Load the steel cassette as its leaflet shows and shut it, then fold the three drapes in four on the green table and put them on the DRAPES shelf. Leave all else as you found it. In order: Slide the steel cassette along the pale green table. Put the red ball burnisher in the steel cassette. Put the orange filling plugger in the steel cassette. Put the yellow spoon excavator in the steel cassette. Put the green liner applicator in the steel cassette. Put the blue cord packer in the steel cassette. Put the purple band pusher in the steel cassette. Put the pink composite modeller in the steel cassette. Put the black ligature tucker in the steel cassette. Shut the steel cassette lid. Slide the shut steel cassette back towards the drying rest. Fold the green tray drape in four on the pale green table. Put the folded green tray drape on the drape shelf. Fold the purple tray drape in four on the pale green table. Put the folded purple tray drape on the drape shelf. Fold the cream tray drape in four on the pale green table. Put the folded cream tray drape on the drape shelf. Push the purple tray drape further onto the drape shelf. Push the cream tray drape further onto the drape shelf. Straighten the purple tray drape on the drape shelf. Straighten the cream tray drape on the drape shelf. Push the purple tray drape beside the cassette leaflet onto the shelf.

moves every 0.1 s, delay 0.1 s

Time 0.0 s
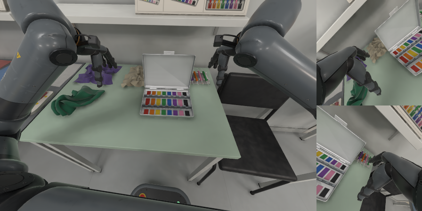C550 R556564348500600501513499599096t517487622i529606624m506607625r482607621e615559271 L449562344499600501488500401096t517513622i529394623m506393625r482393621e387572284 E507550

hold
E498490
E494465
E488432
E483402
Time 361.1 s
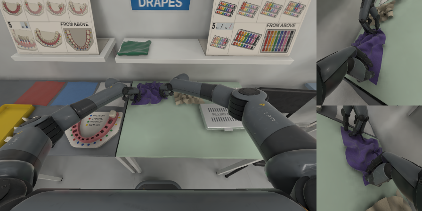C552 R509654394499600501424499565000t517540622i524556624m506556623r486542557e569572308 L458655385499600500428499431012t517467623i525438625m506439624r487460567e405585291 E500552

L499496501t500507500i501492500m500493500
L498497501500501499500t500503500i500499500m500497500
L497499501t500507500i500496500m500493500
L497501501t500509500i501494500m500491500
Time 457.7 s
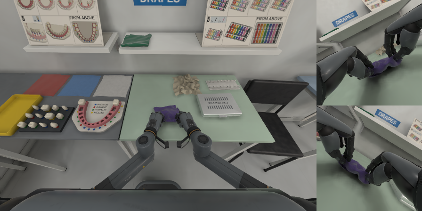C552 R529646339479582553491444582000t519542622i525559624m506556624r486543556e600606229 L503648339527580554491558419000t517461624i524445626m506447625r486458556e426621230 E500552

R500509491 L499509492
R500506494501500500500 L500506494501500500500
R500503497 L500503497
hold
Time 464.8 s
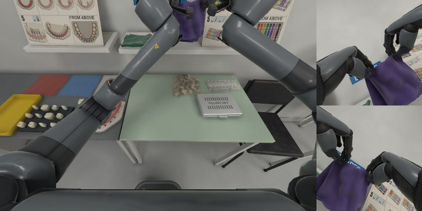C552 R541522393480560577490420559000t519542622i525559624m506556624r486543556e610556285 L514525393529557577492582443000t517461624i524445626m506447625r486458556e445580306 E500552

B537500500
B543500501
B541500501
B532500501
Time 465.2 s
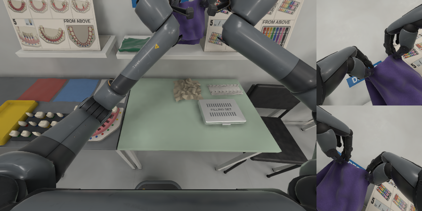C552 R541523393480560577490420560000t519542622i525559624m506556624r486543556e610556282 L514525393529557577492581442000t517461624i524445626m506447625r486458556e445580303 E500552

B516500500
hold
hold
hold
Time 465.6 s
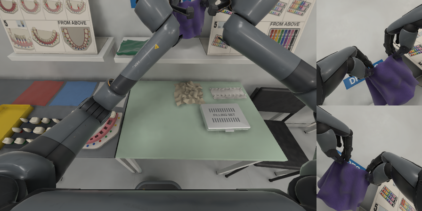C553 R541523391480561577490421560000t519542622i525559624m506556624r486543556e611556282 L514525392529557577492581442000t517461624i524445626m506447625r486458556e444580303 E500552

hold
hold
hold
hold
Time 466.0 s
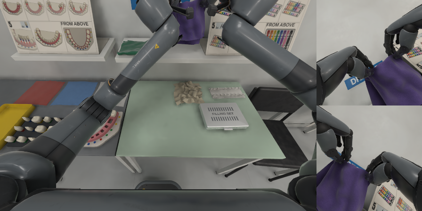C552 R541523393480560577490420560000t519542622i525559624m506556624r486543556e610556284 L514525393529557577492581442000t517461624i524445626m506447625r486458556e445580306 E500552

L499497495501500500500
hold
L500500499
R500502503
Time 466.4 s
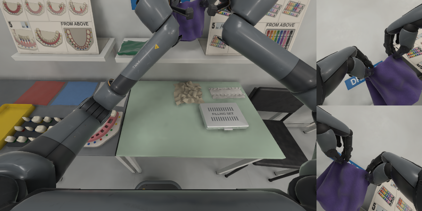C552 R541522393480560577490420559000t519542622i525559624m506556624r486543556e610556286 L514524393529556577492582443000t517461624i524445626m506447625r486458556e444580307 E500552

hold
hold
L499498498
hold
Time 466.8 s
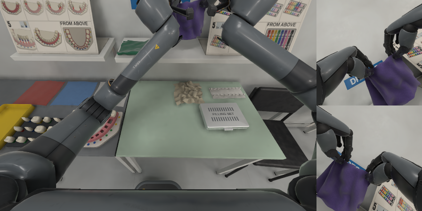C552 R541523393480560577490420560000t519542622i525559624m506556624r486543556e610556285 L514525393529557577492582443000t517461624i524445626m506447625r486458556e445580306 E500552

hold
hold
hold
hold
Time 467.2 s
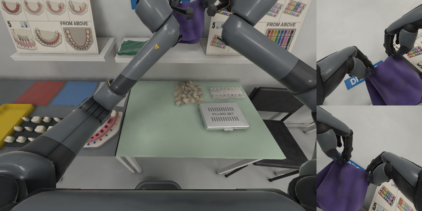C552 R541523393480560577490420560000t519542622i525559624m506556624r486543556e610556285 L514525393529557577492582443000t517461624i524445626m506447625r486458556e445580306 E500552

hold
hold
hold
hold
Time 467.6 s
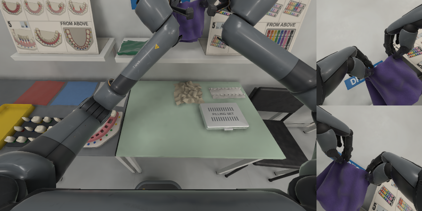C552 R541523393480560577490420560000t519542622i525559624m506556624r486543556e610556285 L514525393529557577492582443000t517461624i524445626m506447625r486458556e445580306 E500552

hold
hold
hold
hold
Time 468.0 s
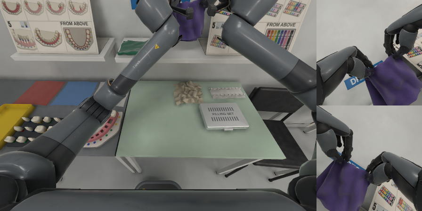C552 R541523393480560577490420560000t519542622i525559624m506556624r486543556e610556285 L514525393529557577492582443000t517461624i524445626m506447625r486458556e445580306 E500552

hold
hold
hold
hold
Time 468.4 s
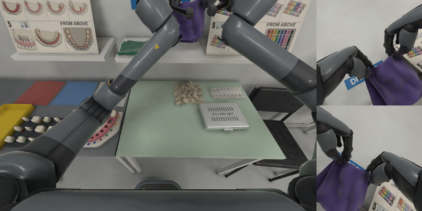C552 R541523393480560577490420560000t519542622i525559624m506556624r486543556e610556285 L514525393529557577492582443000t517461624i524445626m506447625r486458556e445580306 E500552

hold
hold
hold
hold
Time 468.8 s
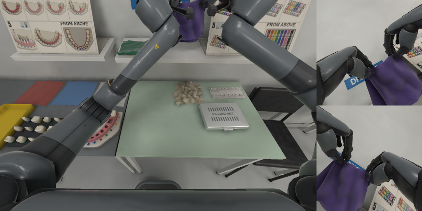C552 R541523393480560577490420560000t519542622i525559624m506556624r486543556e610556285 L514525393529557577492582443000t517461624i524445626m506447625r486458556e445580306 E500552

hold
hold
hold
hold
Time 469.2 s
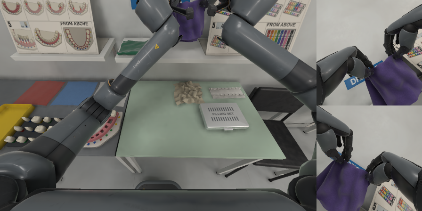C552 R541523393480560577490420560000t519542622i525559624m506556624r486543556e610556285 L514525393529557577492582443000t517461624i524445626m506447625r486458556e445580306 E500552

hold
hold
hold
hold
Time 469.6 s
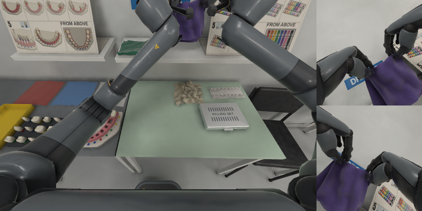C552 R541523393480560577490420560000t519542622i525559624m506556624r486543556e610556285 L514525393529557577492582443000t517461624i524445626m506447625r486458556e445580306 E500552

hold
R500500500 L500500500
R499500504 L501500504
R498500509 L502501508
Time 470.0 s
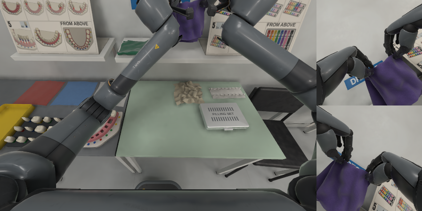C552 R541523393480560577490420560000t519542622i525559624m506556624r486543556e610556285 L514525394529557577492582443000t517461624i524445626m506447625r486458556e445580306 E500552

R498501514 L501502514
R498502518 L501502518
R499502523 L500502523e498488506
R500502527 L500502526e497486506
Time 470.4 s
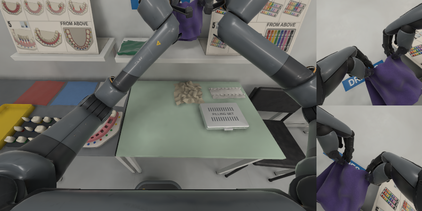C552 R540523400480560577490420560000t519542622i525559624m506556624r486543556e607557289 L515526400529557577492582443000t517461624i524445626m506447625r486458556e446578307 E500552

R500503528 L500503528e500485506
R499503528 L500503529e503484506
R500502528501500499500 L500503529e506485505
R500503528 L500502528
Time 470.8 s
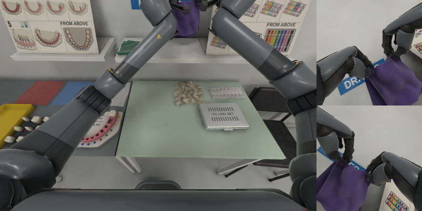C552 R540525413480561577490421560000t519542622i525559624m506556624r486543556e601557295 L515527413529557577493582443000t517461624i524445626m506447625r486458556e446571310 E500552

R500504528 L500504527
R500506527 L500507527e508484505
R500509525 L500511526e505484504
R500514522 L499514522e506489503
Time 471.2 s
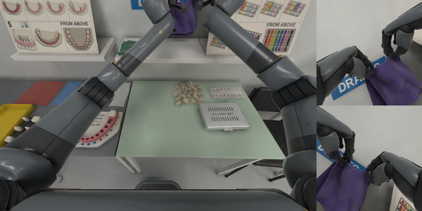C552 R540527425480560577489420560000t519542622i525559624m506556624r486543556e593556301 L515529425529557577493582443000t517461624i524445626m506447625r486458556e450565312 E500552

R500519510500501500500 L500519509500499500500
R501523496499501500500 L501523496499500500500
R502523485498500501500 L502522486498500500500e488517496
R502521480497500501500 L501520481498500500500
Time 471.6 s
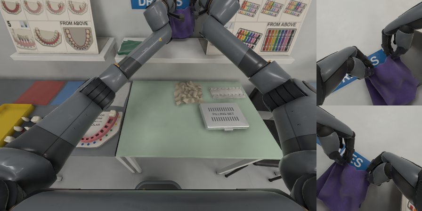C552 R540536427481561577490421561000t519542622i525559624m506556624r486543556e590560302 L515538428529558576493581442000t517461624i524445626m506447625r486458556e450565311 E500552

R501520479497500500500 L501520478497500501500
R501519479497500500500 L501520479497500501500
R501520479497499500500e516509485 L501519479497500500500
R502520479497500500500e516507485 L502519479497500500500
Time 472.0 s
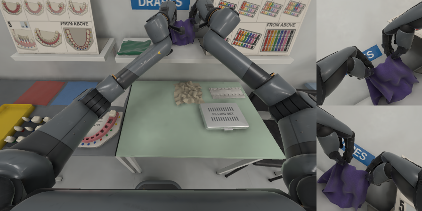C552 R541545418480564574490424564000t519542622i525559624m506556624r486543556e596566297 L516547419528561574492579439000t517461624i524445626m506447625r486458556e445573309 E500552

R502519479497500500500 L503519478497500500500
R502518478497500500500 L503518478497500500500
R503519478496500500500 L503518478496500500500
R503519479496499500500 L503518479496500501500
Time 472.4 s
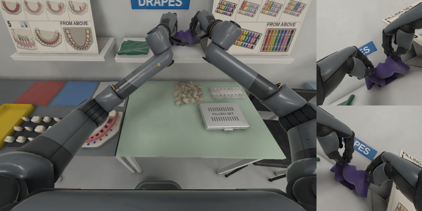C552 R542553409480567571490426567000t519542622i525559624m506556624r486543556e602569290 L517555409528564572493576435000t517461624i524445626m506447625r486458556e441582306 E500552

R504518479497500500500i499491497 L503518479497500501500
R504518479497500500500 L503518479497500500500e493512491
R502516481497500501500 L503516481497500500500
R502513484497500500500 L502513485497500500500
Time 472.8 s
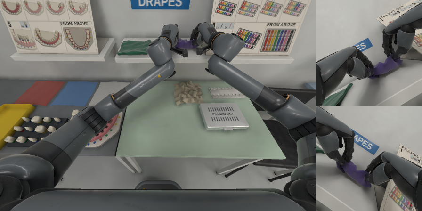C552 R543562400480571568490430570000t519542622i525558624m506556624r486543556e607573283 L518564400528567569492573432000t517461624i524445626m506447625r486458556e439588302 E500552

R501510489498500500500m500493497 L502510489
R501507493 L502507492
R501504496499500500500 L501504496499500500500
Ri499491497
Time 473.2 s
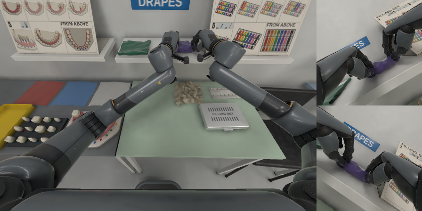C552 R544566395480572566491431572000t518542622i525558624m506556624r486543556e610574278 L519568395528569567492571430000t517461624i524445626m506447625r486458556e438592299 E500552

hold
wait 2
R501500500 L501499499
R502501500500499500500 L501500499500501501500
R503502499 L503501499
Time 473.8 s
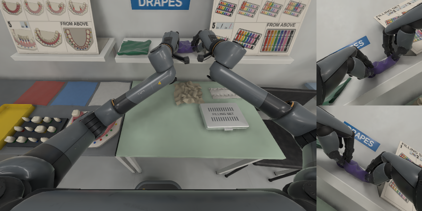C552 R544566395480572566491432572000t518542622i525558625m506556624r486543556e610574278 L519568395528569566492571430000t517461624i524445626m506447625r486458556e438592299 E500552

R504502499 L504501499
R505501498 L505501498
R506501498 L506502498
R506502498 L506502498
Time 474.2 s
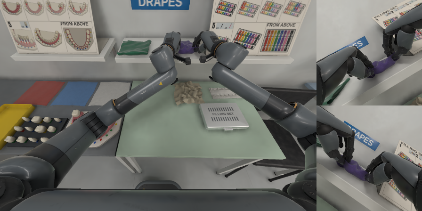C552 R546567395479572566490432572000t518542622i525558625m506556624r486543556e611574276 L521569395527570566491570430000t517461624i524445626m506447625r486458556e439591299 E500552

R506502498 L506502498
R505502499 L506502498
R504502499 L505501498
R504501499 L503501498
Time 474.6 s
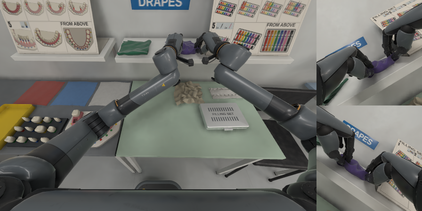C552 R549568394479572566490431572000t518542622i525558625m506556624r486543556e613574275 L523570394528570566491570430000t517461624i524445626m506447625r486458556e441592299 E500552

R502501499 L502501499
hold
R500500500
hold
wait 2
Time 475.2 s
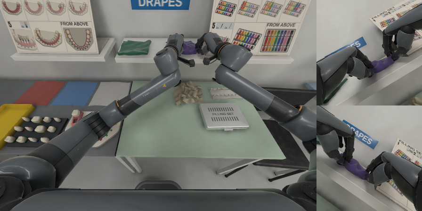C552 R550568394479572566490432572000t518542622i525558625m506556624r486543556e613574274 L524570394528570566491571430000t517461624i524445626m506447625r486458556e441592299 E500552

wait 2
R500498499t500512496m500494497r500499501 L500499499t502481493m500508496
R500497497t500505498i500495498m500497498r500498504 L500497498500499499500t501487495i499508496m500505497r500501503
R500497496t499492501i500504500m500506500r500498507 L500497497t500501498i500498498m500495499r500501505
R500497495i500502500m500504501r500500507 L500497495500500500500t500501500i500500499m500498500r500503508
R500497494t498485501i501509500m500510501r500500506 L500498494t500507500i501494499m500493500r500502507
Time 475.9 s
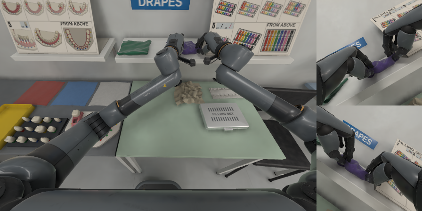C552 R550567393479572566490432572000t518541622i525558624m506557623r487541560e614573273 L524569393528569567492571430000t517461623i524444625m506446624r487459559e442592299 E500552

R500498493t499493501i500503500m500504501r500499504 L499498493i500495500r500501505
R500498490t500492501i501507500m500507500 L499498490t500510500i501491500m500491500r500499503
R499497487t500497500i500502500m500503500e507495491 L500497487t500502500i500498500m500498500
R499495482t500494500i501507500m500507500e508491490 L500495482t500506500i501494500m500495500
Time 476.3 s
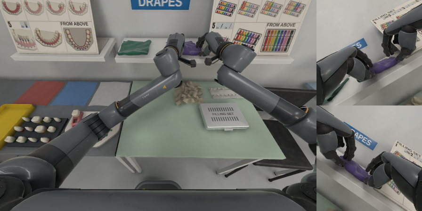C552 R550566390479572566490431572019t517529623i525564624m506565625r487540566e615573271 L524568390528569566492571430013t517468623i525438624m506438624r487460566e441593298 E500552

R500493478t500498500i500502500m500502500 L500493478t500502500i500498500m500498500
R500492475t500495500i500505500m500504500 L499492475t500508500i501492500m500492500e495504497
R500492474499500501500t500497500i500502500 L499492474t500502500i500498500m500498500e495503497
R500492474t500496500i500503500m500503500 L499492474t500507500i501494500m500494500
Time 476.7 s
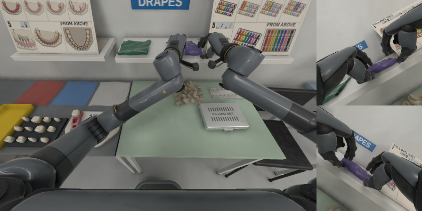C552 R550563381480572566490431572029t517524623i526570624m506570625r487540566e619569265 L524565381528569567492571430023t517473623i525433624m506433624r487460567e439595296 E500552

R500492476500500500500i500502500m500502500 L500493476m500496500
R499495486 L500496486
R499498496 L500498496
hold
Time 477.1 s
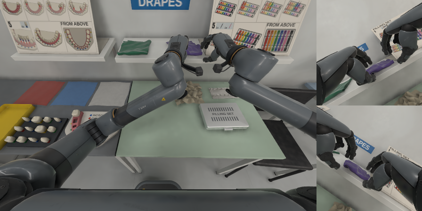C552 R549560371479572566491431572035t517521623i526573624m506573625r487540566e622566259 L524563371528569567492571430035t517479623i526428624m506428624r487460567e439597295 E500552

R500501501
hold
Rm500501500 L500500498i500499500m500499500
R502503496499500499500 L499504496499500501500
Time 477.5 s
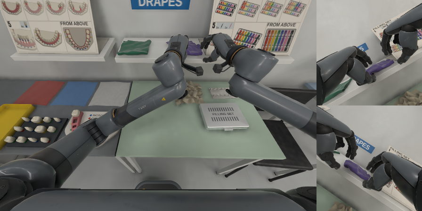C552 R549561371479572566491432572036t517521623i526573624m506573625r487540566e622566258 L524563371527570566492571430036t517480623i526427624m506427624r487460567e439597295 E500552

R503508494498499499500t500498500i500502500m500502500 L498508494498501501500t500502500i500498500m500498500
R505513490497497498500m500501500 L497512490497502502500
R506517486496496497500t500497500i500503500m500502500 L497516486495503503500t500503500i500498500m500498500
R509522484494496496500 L498523484493504504500t500502500
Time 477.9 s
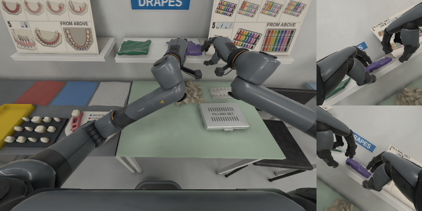C552 R551564368479574563488434574039t517519623i526574624m506574625r487540566e624564254 L523566368527572564489569428039t517481623i526426625m506425625r487460567e438598293 E500552

R511528485493495496500 L499528485492504506500
R511532490492493495500 L500532490491504506500e491504495
R511533497491493494500 L502533496491505506500
R511535501490493494500 L503535499490506507500
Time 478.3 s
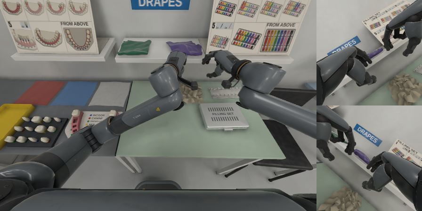C552 R555576363479582554478442578042t517517623i526576624m506576625r487540566e626556247 L523578362525580554480559422042t517483623i526424625m506424625r487460567e434601290 E500552

R511535503491493495500 L503535500490506507500
R512534503491493495500 L503534500490505506500
R512533503491493494500 L504534500490505506500
R511533503491494494500 L504534500490506507500
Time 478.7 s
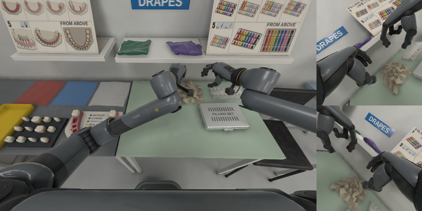C552 R560591363482590540464456582042t517517623i526576624m506576625r487540566e626548249 L524593361520590539468544416042t517483623i526424625m506424625r487460567e433602289 E500552

R511534503491494494500 L504535501490506507500e500496504
R511535504492493494500 L505535502490505506500
R511534506492493494500 L505534505491505506500
R511533510492494495500 L508532509492505506500
